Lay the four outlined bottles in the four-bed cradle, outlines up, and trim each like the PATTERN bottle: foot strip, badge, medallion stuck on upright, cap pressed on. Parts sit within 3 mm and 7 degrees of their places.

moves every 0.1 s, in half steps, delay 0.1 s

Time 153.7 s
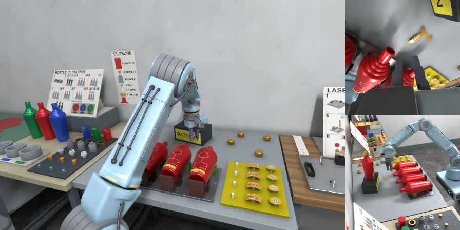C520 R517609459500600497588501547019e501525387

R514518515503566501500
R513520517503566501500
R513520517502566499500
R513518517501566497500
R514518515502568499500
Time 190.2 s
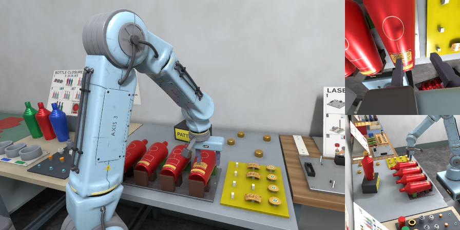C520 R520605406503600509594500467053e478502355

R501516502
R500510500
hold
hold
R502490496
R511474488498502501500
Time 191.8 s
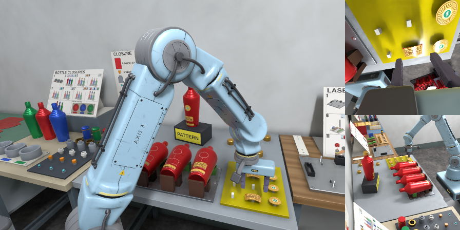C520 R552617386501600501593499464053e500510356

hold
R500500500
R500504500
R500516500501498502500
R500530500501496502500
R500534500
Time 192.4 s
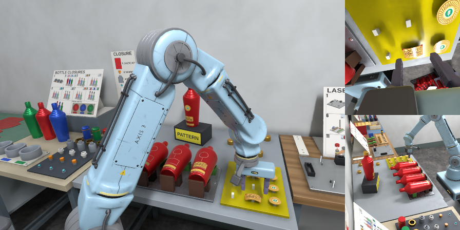C520 R552620386501600501594499465053e502511356

R500530500
R502522499
R504514500502500499488
R504508500
hold
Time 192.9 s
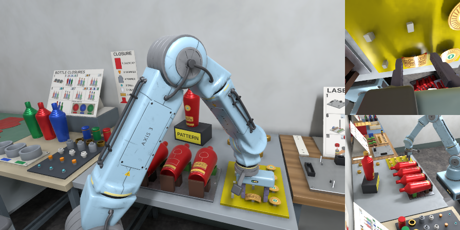C520 R553626386501600501594499466052e505513358

hold
hold
hold
R499502498498500501490
hold
hold
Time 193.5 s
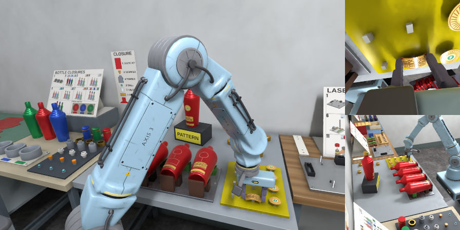C520 R553626385502600501594499466045e505513358

hold
R500498500
R498478501
R493456504
R470440517502500499500
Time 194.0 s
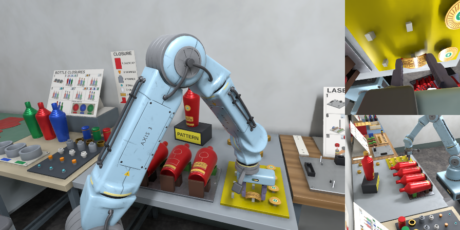C520 R552623386501600501594499466045e504513357

R447434532
R427430542503500501500
R413430550503500501500
R404440554504500500500
R397452558
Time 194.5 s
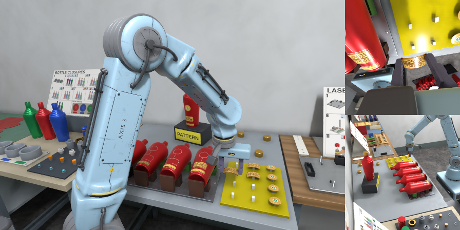C520 R531603397502600504594499465045e482502353

R396468559503500501500
R393482563503500501500
R393492563504500500500
R394498560
R406500553503500501500
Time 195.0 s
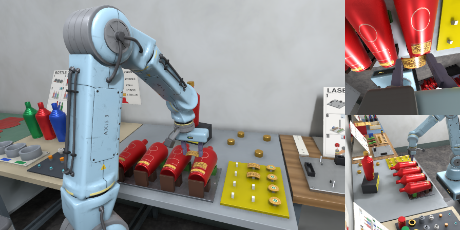C520 R505598412502600507594500465045e471500352

R425504543
R453516527
R476526515
R492518505502500499500
hold
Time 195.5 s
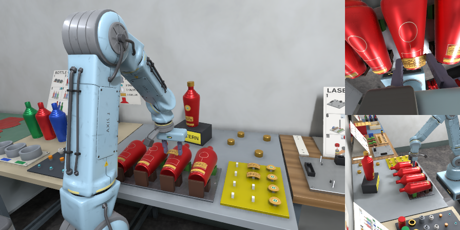C520 R490602421502600508594500465045e468500356

hold
hold
R497512492501498502500
R494522487503496501500
R495526489
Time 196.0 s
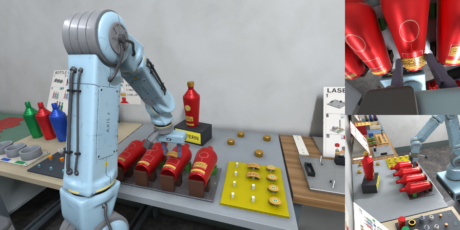C520 R490604419502600509594501467045e468500356

R496526493500498500500
R498520497
R500510500
R500504500
R500504500500500500510
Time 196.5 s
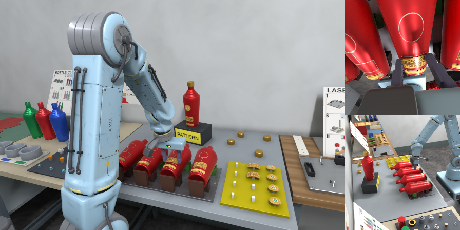C520 R489608418502600509595501468045e469501358

R500502500500500500508
hold
hold
R500498500
R497482499
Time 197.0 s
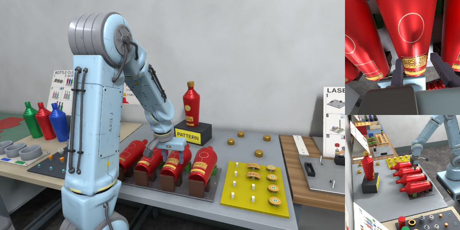C520 R489609418502600509595501468053e469501358

R500468496
R525476487
R548494482
R536506486
R511514495
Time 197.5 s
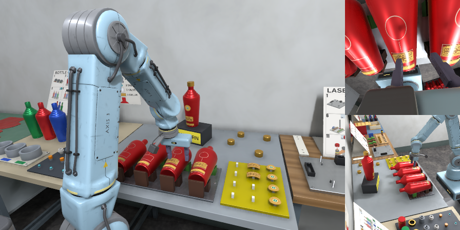C520 R496605415502600509595501468053e469500355

R501518502
R499516503
R500510500
hold
hold
R503490498
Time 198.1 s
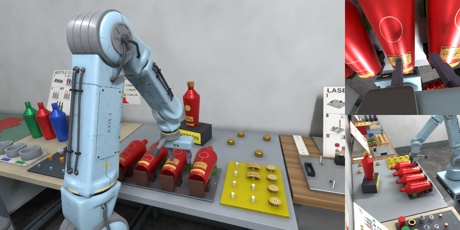C520 R496606415502600509595501468053e470500356

R512472497
R544470498
R579484497496500500500
R609496497494502502500
R627502498497502502500
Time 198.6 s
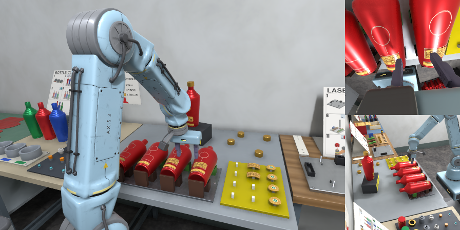C520 R508602415502600507595500467053e475502357

R631508497497502502500e579528528
R633514496494502502500e587534528
R630526496
R624538497496500500500
R614544496496502500500
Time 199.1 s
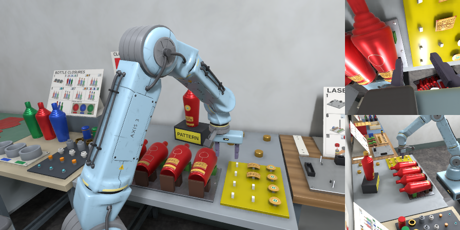C520 R541605414500600503594501466053e494509363

R597544500496502500500
R561542499
R529540501
R510522501
hold
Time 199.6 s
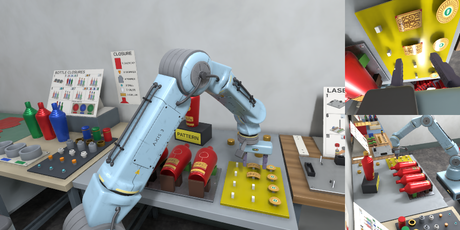C520 R563617414499600500594501465053e511521370

R500500500
hold
R498504501
R496516500
R496530500501498497500
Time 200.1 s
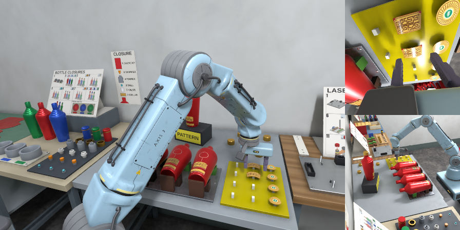C520 R563618414500600500594500465053e511521370

R498534501502498496500
R498530501
R502522499
R503514498500500500487
hold
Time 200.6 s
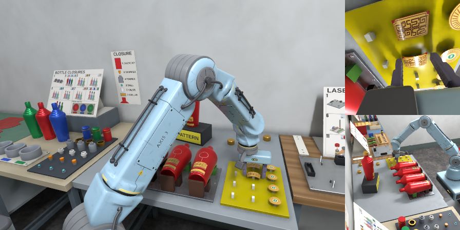C520 R563626414501600501594499466050e513524371

hold
R500500500
hold
hold
R500500500500500500490
hold
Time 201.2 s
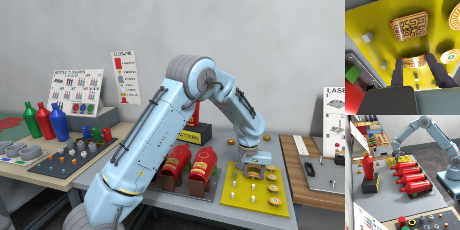C520 R563626414501600501594499466045e513524371

hold
hold
R500496500
R498478501
R492458503
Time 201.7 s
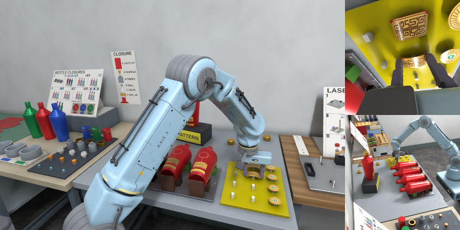C520 R563624414501600501594499466045e512523371

R468446506
R438446511
R411444514502500499500
R395444517
R389444519503500501500
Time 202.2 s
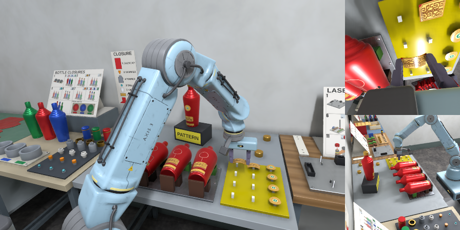C520 R547611416502600502594499466045e501514368

R390450520
R384458519503500501500
R380468520
R380480520502500499500
R378490521
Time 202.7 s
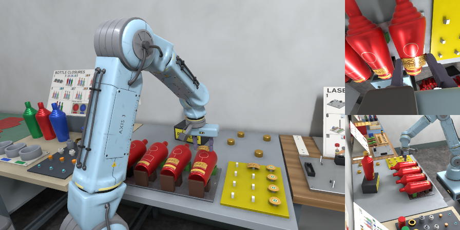C520 R515599421503600505594499466045e480504361

R378496521503500501500
R378500521
R376500522503500501500
R381500521
R398500518502500499500
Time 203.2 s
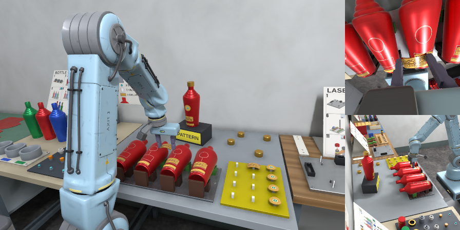C520 R481598427503600507594499465045e467500358

R417502515
R446514508
R474526504
R490520504
hold
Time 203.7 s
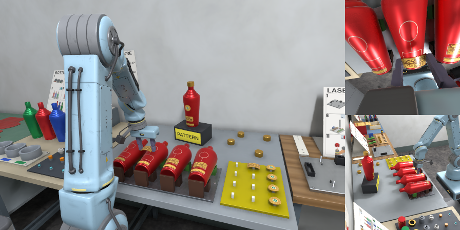C520 R465602430503600507594499465045e462501362

hold
R502500499
R501502497
R499510491503498501500
R497520488
R497524488501498502500
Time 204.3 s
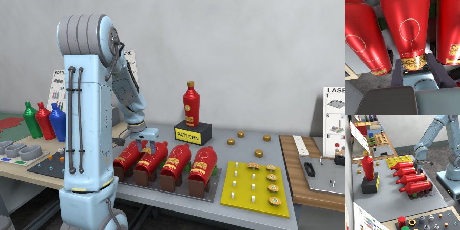C520 R465604428503600508594500466045e462501361

R497524492
R498518497500498500500
R498512501
R501506502
R502502499500500500510
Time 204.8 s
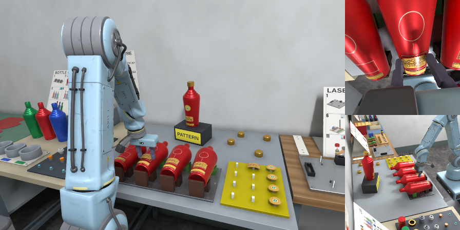C520 R464608427503600509595500467045e463501363

R500502500500500500508
hold
hold
R500496500
R499482498
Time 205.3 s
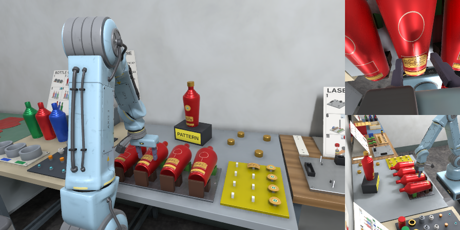C520 R464609427503600508595500467053e463501364

R502468496
R524476489
R546492483
R536506486
R511514495
